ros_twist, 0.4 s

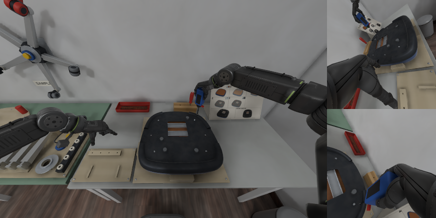R 642 -204 1083, 4 2 -100, 88 47 4, 36, tips 1 13 103, 18 59 105, 4 64 106, -11 67 103, -23 57 92. L 417 267 1010, 0 0 -100, -53 85 0, 60, tips 13 10 103, 13 -88 104, 5 -37 63, -9 -34 56, -18 -33 50. Base. Head 0 42. Camera 137 0 1443, 74 0 -67, 0 -100 0

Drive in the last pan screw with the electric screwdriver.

right_twist: {linear: {x: 0.000, y: -0.002, z: -0.001}, angular: {x: 0.01, y: -0.02, z: -0.01}}
right_gripper: {position: 0.021}
right_thumb: {thumb_x: 0.000, thumb_y: 0.000, thumb_z: 0.000}
right_index: {index_x: 0.000, index_y: 0.000, index_z: 0.000}
right_middle: {middle_x: 0.000, middle_y: 0.000, middle_z: 0.000}
right_ring: {ring_x: 0.000, ring_y: 0.000, ring_z: 0.000}
right_little: {little_x: 0.000, little_y: 0.000, little_z: 0.000}
left_twist: {linear: {x: 0.000, y: 0.000, z: 0.000}, angular: {x: 0.00, y: 0.00, z: 0.00}}
left_gripper: {position: 0.060}
left_thumb: {thumb_x: 0.000, thumb_y: 0.000, thumb_z: 0.000}
left_index: {index_x: 0.000, index_y: 0.000, index_z: 0.000}
left_middle: {middle_x: 0.000, middle_y: 0.000, middle_z: 0.000}
left_ring: {ring_x: 0.000, ring_y: 0.000, ring_z: 0.000}
left_little: {little_x: 0.000, little_y: 0.000, little_z: 0.000}
cmd_vel: {linear: {x: 0.000, y: 0.000}, angular: {z: 0.000}}
head: {pan: 0.00, tilt: 0.00}
